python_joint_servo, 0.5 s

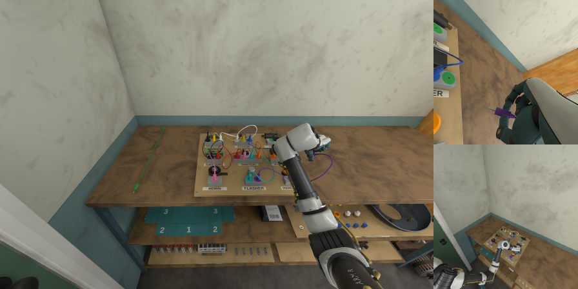R joints 31 34 93 -19 -95 32, 481 -566 123, -13 -42 -90, 59 -76 27, 2, tips 18 33 107, 20 55 109, 6 45 63, -10 43 56, -22 42 51. Torso joints 309. Base. Head -17 33. Camera 108 -31 561, 76 -24 -60, -29 -96 2
arm.servo_j([0.543, 0.586, 1.626, -0.332, -1.659, 0.562])
arm.gripper.move(0.002)
arm.move_thumb(0.018, 0.033, 0.107)
arm.move_index(0.020, 0.055, 0.109)
arm.move_middle(0.006, 0.045, 0.063)
arm.move_ring(-0.010, 0.043, 0.056)
arm.move_little(-0.022, 0.042, 0.051)
torso.move(0.309)
base.move(0.000, 0.000, 0.000)
head.move(-0.291, 0.582)

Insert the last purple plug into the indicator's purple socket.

arm.servo_j([0.488, 0.471, 1.709, -0.458, -1.648, 0.176])
arm.gripper.move(0.000)
arm.move_thumb(0.018, 0.037, 0.104)
arm.move_index(0.021, 0.048, 0.104)
arm.move_middle(0.007, 0.045, 0.063)
arm.move_ring(-0.011, 0.044, 0.055)
